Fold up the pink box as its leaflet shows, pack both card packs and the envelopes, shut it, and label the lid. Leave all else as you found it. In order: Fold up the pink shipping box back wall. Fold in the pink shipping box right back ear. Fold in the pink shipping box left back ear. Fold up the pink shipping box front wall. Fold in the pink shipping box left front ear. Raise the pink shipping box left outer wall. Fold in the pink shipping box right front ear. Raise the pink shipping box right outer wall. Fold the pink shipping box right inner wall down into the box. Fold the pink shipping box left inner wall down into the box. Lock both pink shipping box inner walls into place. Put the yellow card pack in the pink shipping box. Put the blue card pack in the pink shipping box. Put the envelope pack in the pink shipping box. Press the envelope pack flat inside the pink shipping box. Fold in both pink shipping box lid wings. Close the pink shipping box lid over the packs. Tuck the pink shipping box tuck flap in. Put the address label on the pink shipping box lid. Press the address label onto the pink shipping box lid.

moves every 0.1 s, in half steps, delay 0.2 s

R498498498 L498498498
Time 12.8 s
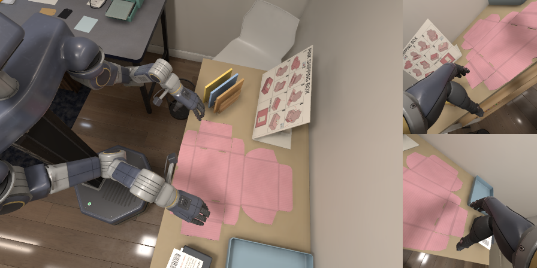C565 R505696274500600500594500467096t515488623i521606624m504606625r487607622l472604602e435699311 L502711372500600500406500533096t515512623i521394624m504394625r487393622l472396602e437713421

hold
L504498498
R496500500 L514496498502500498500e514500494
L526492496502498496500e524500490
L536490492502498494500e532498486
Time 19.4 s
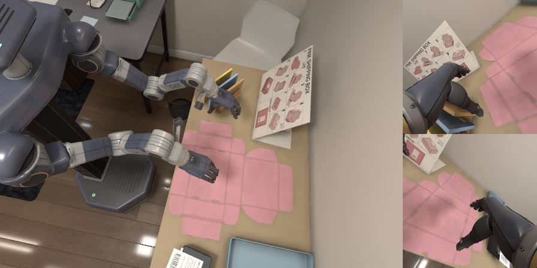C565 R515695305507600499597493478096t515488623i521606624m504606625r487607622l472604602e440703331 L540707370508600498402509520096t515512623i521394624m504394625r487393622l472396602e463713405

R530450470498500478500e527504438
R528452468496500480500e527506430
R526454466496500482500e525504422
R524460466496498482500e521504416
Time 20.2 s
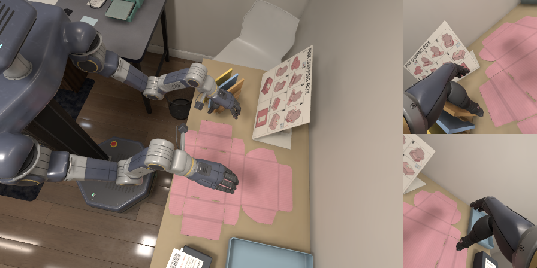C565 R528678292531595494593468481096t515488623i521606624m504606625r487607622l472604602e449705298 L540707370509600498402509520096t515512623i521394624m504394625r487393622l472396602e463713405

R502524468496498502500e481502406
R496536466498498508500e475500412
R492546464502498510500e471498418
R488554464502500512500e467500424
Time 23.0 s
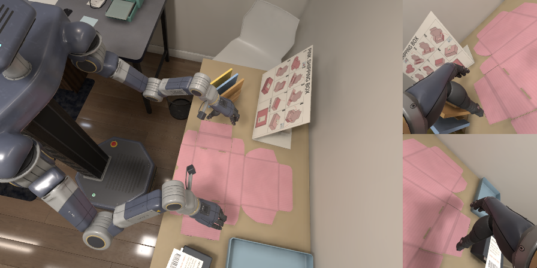C565 R522718268493599491596504473096t515488623i521606624m504606625r487607622l472604602e435703256 L540719365497600508402495519096t515512623i521394624m504394625r487393622l472396602e464712402

R536576470494504506500e512494510 L534570506
R522546482 L524542508500500500500
R506514494 L508512504
R498500500500500500500
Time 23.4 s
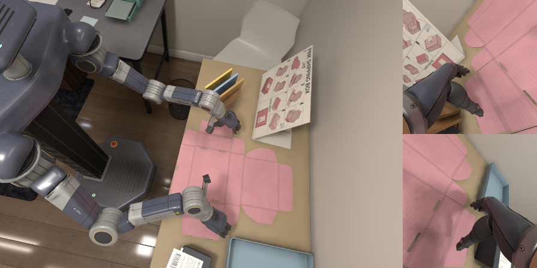C565 R528734262484598487594511469096t515488623i521606624m504606625r487607622l472604602e437702259 L546734365491599512402489517096t515512623i521394624m504394625r487393622l472396602e464712401

hold
hold
R500498502500500498500
hold
hold
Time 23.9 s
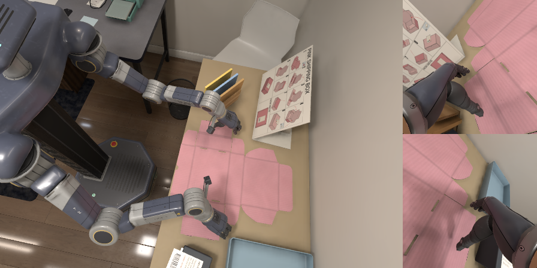C565 R528734262484598487594511469096t515488623i521606624m504606625r487607622l472604602e437702259 L546734365492599512402490518096t515512623i521394624m504394625r487393622l472396602e464712401

R496498500 L498498502
hold
R498498500 L498500502
hold
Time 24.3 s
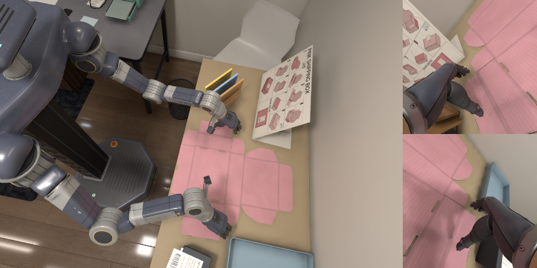C565 R528734262485598487594511469096t515488623i521606624m504606625r487607622l472604602e437702259 L546734365492599512402490518096t515512623i521394624m504394625r487393622l472396602e463712401

hold
R498514502 L498512500
R498528502 L498528500
R498530502 L498530500
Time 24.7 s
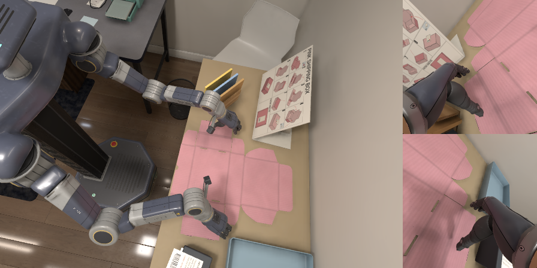C565 R528734262485598487594510469096t515488623i521606624m504606625r487607622l472604602e437703259 L546734365492599512402490518096t515512623i521394624m504394625r487393622l472396602e463713401

R496524504 L496524500
R488514508 L486514498
R478506512 L476506498
R464504518 L464506508
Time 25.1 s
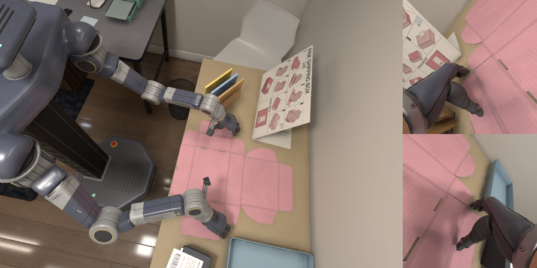C565 R527740263485598486594510469096t515488623i521606624m504607625r487607622l472604602e435705260 L546740365493599512402490518096t515512623i521394624m504393625r487393622l472396602e461715401

R452504523500502502500 L454506521m501503501
R446502527m501497501 L448504525500502504500m501504501
R444502529e470524498 L448504527m500505501
R444502529502502502500e470522500 L450504527m500506501
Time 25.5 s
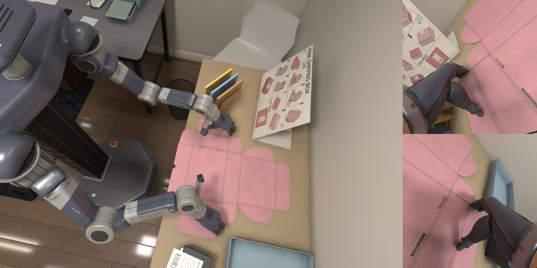C565 R520740267486598486594509468096t515488623i521607624m504609625r487607622l472604602e429711260 L538740367494599512402492518096t515512623i521394624m504390624r487393622l472396602e454720403

R444502527m500497501 L450504527500502504500m500506502
R444502527500502504500i500498501 L448504527
R444502527500502504500m500496501 L448504527m500505502
R444504527 L450506527502502504500m500506501
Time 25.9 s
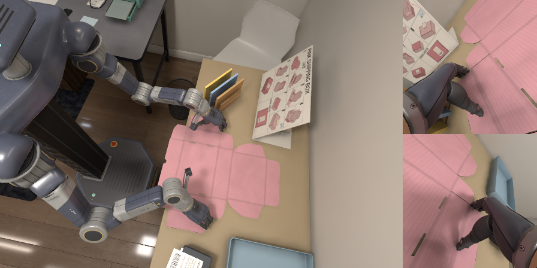C565 R508740272486598487594509467096t515488623i521607624m504608625r487607622l472604602e422716261 L528740373494599512402491520096t515512623i521394624m504392625r487393622l472396602e445725405

R448504525 L454506525
R466502516 L468506516
Ri501499500
Rm501497500
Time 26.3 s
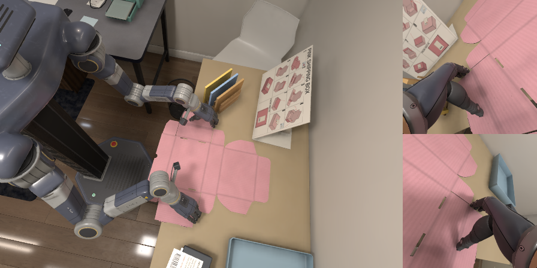C565 R498740278486598486594509466096t515488623i521605624m504607625r487607622l472604602e416720264 L519740378494599512402492521096t515512623i521394624m504394625r487393622l472396602e437728406

Ri501500500 Li500501500
R498496500 L496498500
R502460500504500502500 L496464496500502504500
R508422498508500500500m500500501e542466475 L496430486500508502500e552478507
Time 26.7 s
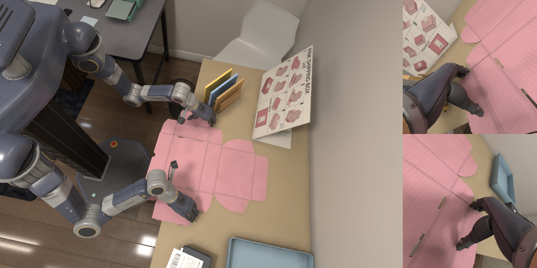C565 R497740278485598487594510466096t515488623i521605624m504605625r487607622l472604602e416720264 L518740378494599512403491521096t515512623i521395624m504394625r487393622l472396602e438728406

R512428494520498498500i499501500m500502500e532468476 L486440468502518496500i500499500m500498500
R514458488530496496500 L471470452504528494500m500496499
R516476486536496494500 L463492444504532492500
R514486488536496494500 L461500443504532492500
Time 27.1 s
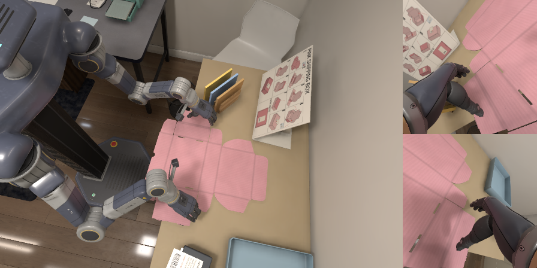C565 R500728277486599497594513468096t515488623i521606624m504605626r487607622l472604602e422715260 L517730373496599514405492530096t515512623i521394624m504397626r487393622l472396602e444726406

R514492490536496494500 L461502445502532492500
R516494488536496496500 L463502444502534492500
R516496488536498496500 L463502444504534492500
R516498490536498494500 L463502444504532492500
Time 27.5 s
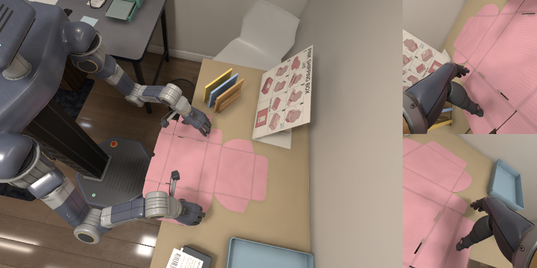C565 R503725276489597524596517476096t515488623i521605624m504606625r487607622l472604602e420715259 L509729360506598516415497552096t515512623i521394624m504394625r487393622l472396602e439728405

R516500490536496494500 L463502446502532492500
R516500490536496494500 L463502446502532492500
R520500492534498496500 L463504446502532492500
R522502494534500496500 L463504444502534492500
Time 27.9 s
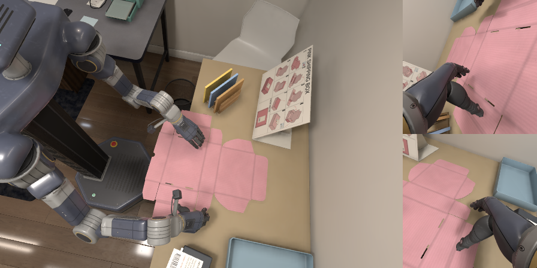C565 R508724274492587549597519483096t515488623i521605624m504606625r487607622l472604602e420716260 L502730348517597516431500572096t515512623i521394624m504394625r487393622l472396602e437729403

R524504496536500496500 L463506446504532494500
R526508496536500498500 L465514450504530494500
R530512498536500500500 L478534468502520494500
R534514500536502500500 L490550488500510498500
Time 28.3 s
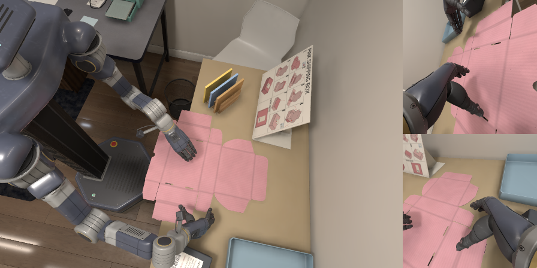C565 R513725273494570571597520489096t515488623i521605624m504606625r487607622l472604602e423715260 L494731336526596514450501587096t515512623i521394624m504394625r487393622l472396602e436729402

R536516502536502502500 L496544498
R534514502532502502500 L498530502498500498500
R520508502520502500500 L496514502496500488500
L494504504494500478500
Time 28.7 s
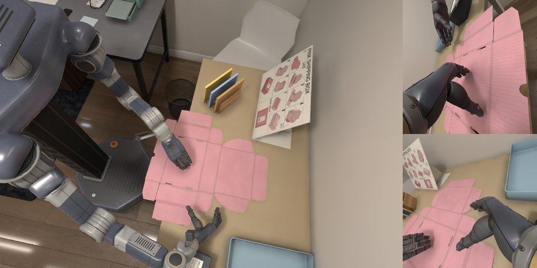C565 R521727273493548588597523495096t515488623i521605624m504606625r487607622l472604602e429711261 L492740332528595513457501590096t515512623i521394624m504394625r487393622l472396602e428731403

R498498502 L492504504494500474500i500501500
R498500502 L492504504494500472500
L494504504494500472500
L494504504494498472500t502499500
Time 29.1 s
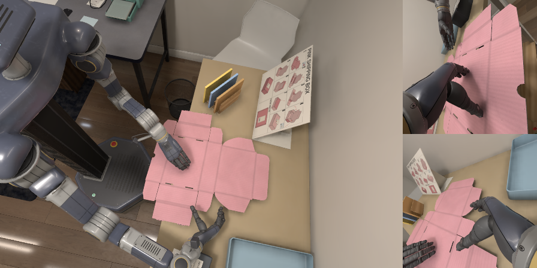C565 R522728273494543590597522496096t515488623i521605624m504606625r487607622l472604602e430710261 L491741332543590509458511590096t514513623i521394624m504394625r487393622l472396602e414733404

L494504504494498474500
L494504506494500476500t503498501i501501501
L496502504496500484500i501500500
hold
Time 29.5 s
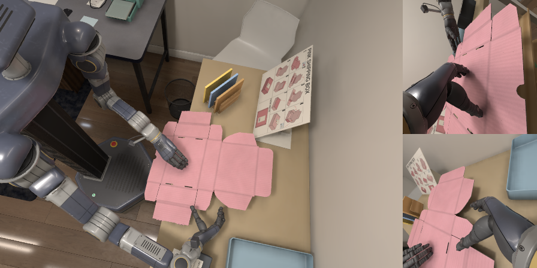C565 R523728274494543590597523496096t515488623i521605624m504606625r487607622l472604602e430710261 L491741332560580506461523589096t514513622i521394624m504394625r487393622l472396602e397732403

hold
Lt503499500i499499500
hold
L500502502
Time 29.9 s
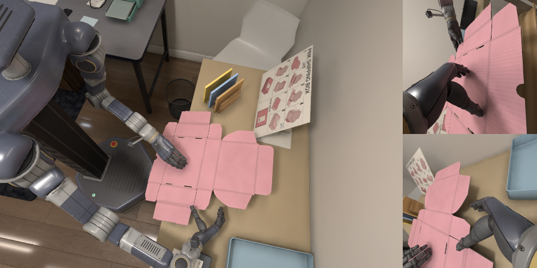C565 R523728274494543590597523495096t515488623i521605624m504606625r487607622l472604602e430710261 L491741333563577505462525589096t514512623i522394624m504394625r487393622l472396602e395731403

Lt503498501
hold
hold
R502500506
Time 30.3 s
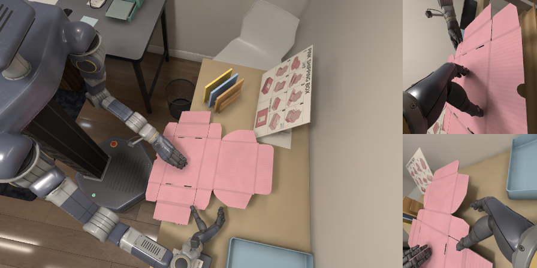C565 R523728274494543590597523495096t515488623i521605624m504606625r487607622l472604602e430710261 L491741333563577505462525589096t515513623i521394624m504394625r487393622l472396602e395731403

R516502528506496500500
R531506552512494498500 Lt503498500
R537508564514494498500
R535506562512496498500 L500502502500500500500
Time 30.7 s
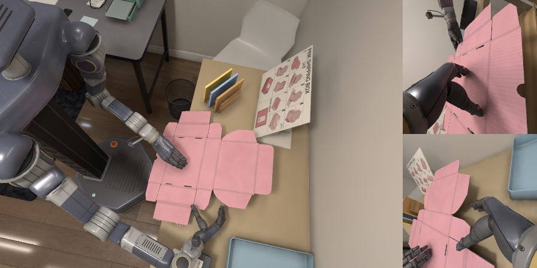C565 R525728277492540591597523498096t515488623i521605624m504606625r487607622l472604602e433709263 L491741333563577505462525589096t515512623i521394624m504394625r487393622l472396602e395731403

R519496538508496496500 L500502498508498502500t503497501
R502490512504498496500 L502502496518494504500t503497501
R496486502504498498500e498498492 L504502496524494504500t502496501i501501501
R494484502504498498500 L504504496526494502500
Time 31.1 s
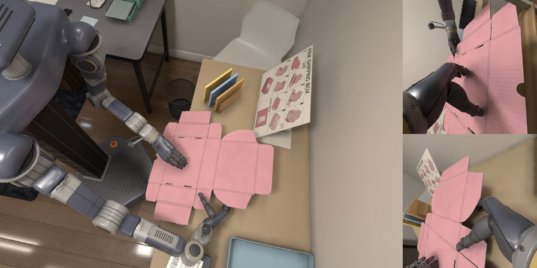C565 R531729288490533594598520503096t515488623i521605624m504606625r487607622l472604602e438707266 L491741332563577509461521590096t516512623i520393624m504394625r487393622l472396602e401732404

R496484500502498496500i501501500 L506508498530494502500t498501500
R494482500500496496500 L506512500534496504500t498504500i503501501
R488480500492490494500 L506514502532496506500i504502501e590492495
R480478500482484492500 L504518502528496504500
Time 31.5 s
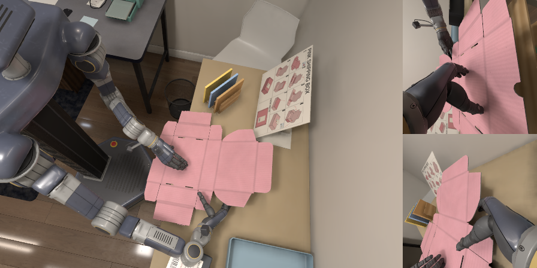C565 R529726288489531594598519506096t515488623i521606624m504606625r487607622l472604602e437707265 L491740332562574525458504591096t517510623i518393623m504394625r487393622l472396602e417733404

R476476500478482492500i501500500 L504518506520496504500t499500500i507503502
R474478500478480492500 Li508503502
R474482502480478490500 Li509504502
R472488504482476490500 Li509505502
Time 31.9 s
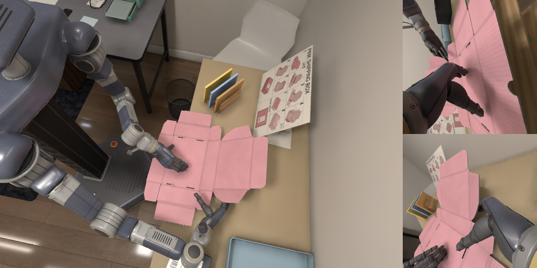C565 R525722287480543588598515515096t515488623i521607624m504606625r487607622l472604602e437705262 L492740331563570534458493590096t515512623i516393623m504394625r487393622l472396602e424732403

R470490506484476490500 Li508505502
R468492506484476490500i501498501 Li508505502
R470500508484474488500 Li509505502
R474506508484472488500i501496502
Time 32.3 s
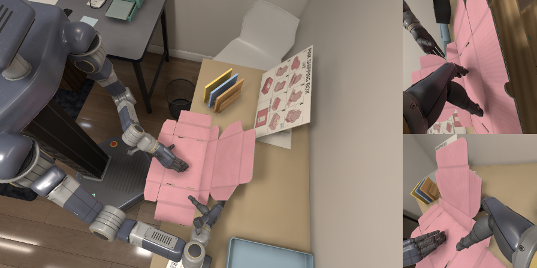C565 R519720287470556577595511529096t515488623i521608623m504606625r487607622l472604602e437704261 L492740331562570535458493590096t515512623i517394624m504394625r487393622l472396602e425732403

R474508506486472488500 Li509505502
R474508506488474486500i501495502 Li510505502
R476512506488478486500
R478514508490480486500 Li511506502
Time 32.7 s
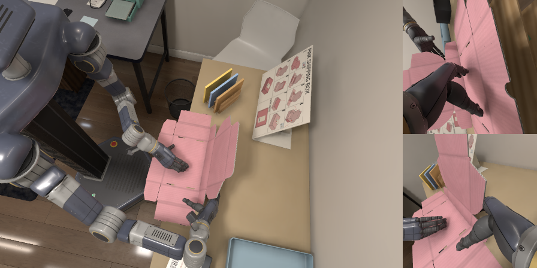C565 R513721287461567564588506547096t515488623i521608623m504606625r487607622l472604602e438703260 L492740331563570535457493590096t515512623i518394624m504394625r487393622l472396602e425732403

R480516508492482488500i501495502
R478516508492484488500i501495502
R470520512486490484500 Li511507502
R462520517478496482500i500495502
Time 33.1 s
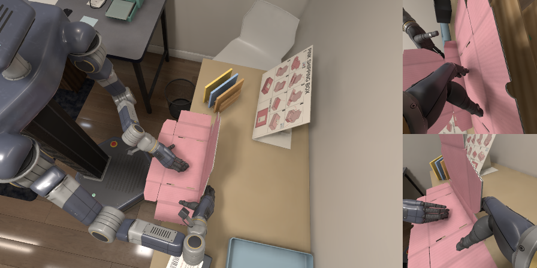C565 R509725288461575553581501558096t515488623i522607624m504606625r487607622l472604602e436705260 L492740331563570535457494590096t515512623i520394624m504394625r487393622l472396602e425732403

R462520517474496482500
R470518514476492482500
R478516512480490484500 Li511507502
R484512508484490488500
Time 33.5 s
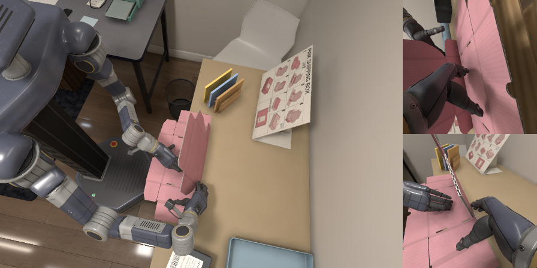C565 R502729290470588538579500562096t515488623i522606624m504606625r487607622l472604602e427713262 L492740331563570535457494590096t515512623i520394624m504394625r487393622l472396602e425732403

R488510506486490490500
R492510504488490492500e490502494 Li511508502
R506504498500496502500
R522496492512502514500
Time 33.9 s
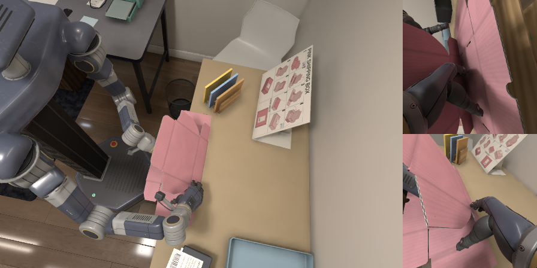C565 R499731291477594525574500568096t515488623i521604625m504606625r487607622l472604602e424715262 L492740331563570535457494590096t515512623i521394624m504394625r487393622l472396602e425732403

R530492490518504518500i499499500 Li510507502
R532494490518506518500 Li510506501
R532502488518508516500
R532510484518508516500i500499500 Li510505501
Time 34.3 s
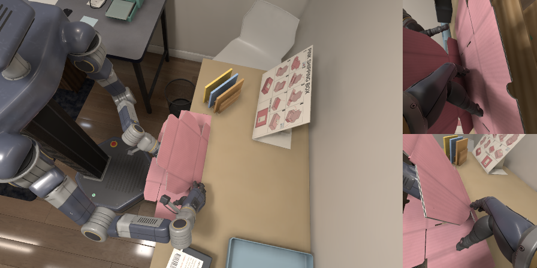C565 R504730289469589534574500567096t515488623i521604625m504606625r487607622l472604602e431709260 L492740331563570535457494590096t515512623i521394624m504394625r487393622l472396602e425732403

R532516482518508514500i500499500
R530516484516508514500 Li511504501
R518510490508506508500i501500500
R506502498i500499500 Li511503500
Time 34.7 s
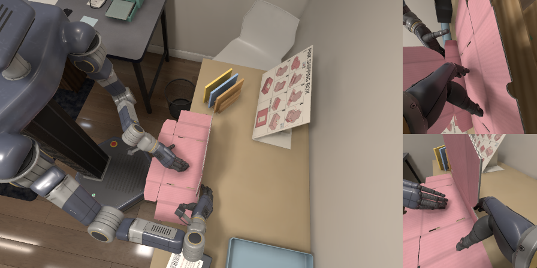C565 R510733286461579548578500562096t515488623i521604624m504606625r487607622l472604602e439702261 L492740331563570535457494590096t515512623i521394624m504394625r487393622l472396602e425732403

Ri500497501
Ri500496501 Li511502500
R498498500498502500500i500495502
R494498488492512502500i500494502
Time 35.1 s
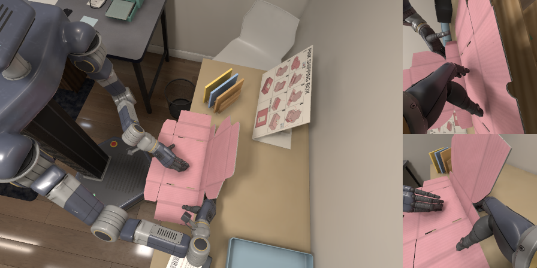C565 R512733285461577551579500561096t515488623i521604624m504606625r487607622l472604602e439702261 L492740331563570535457494590096t515512623i521394624m504394625r487393622l472396602e425732403

R490496476486522502500i500494502
R488494472482526500500i500495501 Li511502500
R488492472482526502500
R488494476482526502500 Li511501500
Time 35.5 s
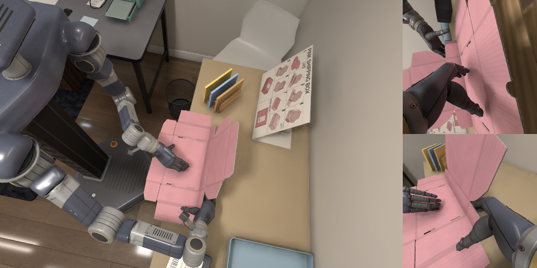C565 R511733282465580549586505551096t515488623i520598626m504606625r487607622l472604602e433706259 L492740331563570535457494590096t515512623i521393624m504394625r487393622l472396602e425732403

R490494482480526502500i501500500
R490496486480526502500
R492496488482524502500
R492496490482524502500 Li511501499
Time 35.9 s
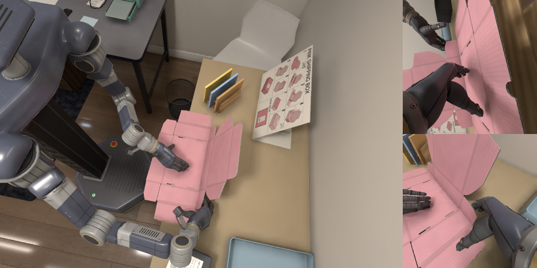C565 R509732276474586543594513532096t515488623i521597626m504606625r487607622l472604602e427711258 L492740332563570535457494590096t515512623i521393624m504394625r487393622l472396602e425732403

R486496492482522502500e478512496
R458494499486504496500e462520497
R432492509490482488500i499500500 Li511500499
R426494529490472484500
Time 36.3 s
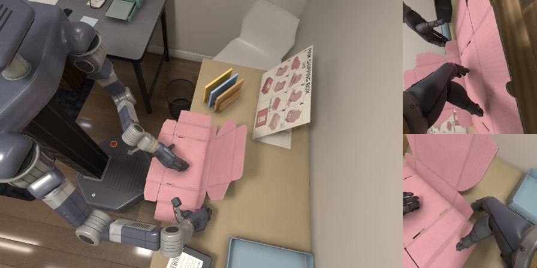C565 R506731274480591535598517514096t515488623i521597626m504606625r487607622l472604602e421714258 L492740332563570535457494590096t515512623i521393623m504394625r487393622l472396602e425732403

R435496547488472484500
R457498559486472486500
R477500564482474484500
R497504572480478482500
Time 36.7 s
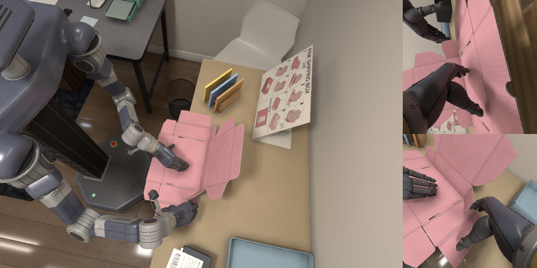C565 R492730280485596523595507531096t515488623i520597626m504606625r487607622l472604602e411722263 L492740332563570535457494590096t515512623i521392623m504394625r487393622l472396602e425732403

R511508574482482482500i501500500
R511506548490490490500
R502502512496496496500i501501500
R492500476498500494500i500507499m500501500 Li510500499
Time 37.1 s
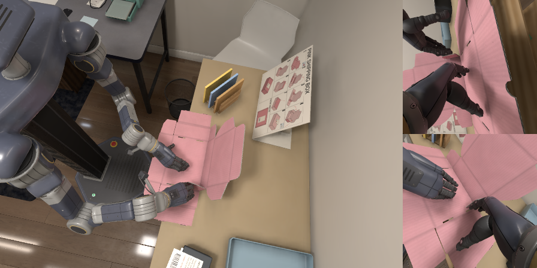C565 R492731295495600508589501545096t515488623i521597626m504606625r487607622l472604602e410724267 L492740332563570535457494590096t515512623i521392623m504394625r487393622l472396602e425732403

R485502452496504492500i500508498
R489504442498506492500i500508498
R499508442500506492500i500506498
R509512442504506492500i500502500e482500494
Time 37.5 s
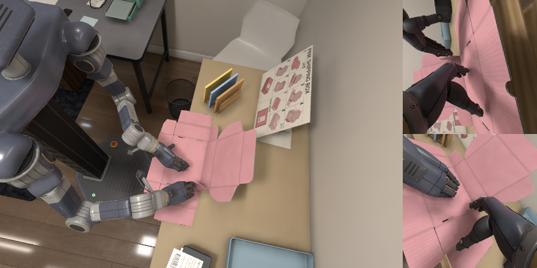C565 R490732288500600505590498543096t515488623i521604625m504606626r487607622l472604602e405726268 L492740332563570535457494590096t515512623i521392623m504394625r487393622l472396602e425732403

R513514446504506494500
R510508466502506496500i500499500
hold
R500500500500500500500 Li511499499
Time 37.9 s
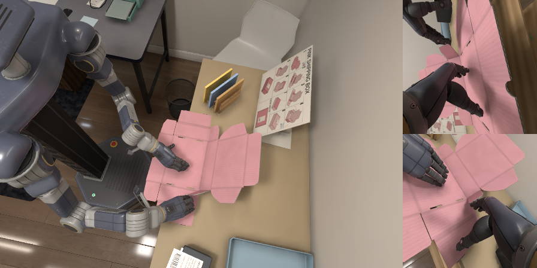C565 R492734276505600508592492539096t515488623i521606624m504606626r487607622l472604602e403726268 L492740332563570535457494590096t515512623i521392623m504394625r487393622l472396602e425732403

R498500502
R498492500 L496514504506500508500
R500460494498494502500 L496490504494498512500
R502428492496488504500 L498462506482496514500i510499499
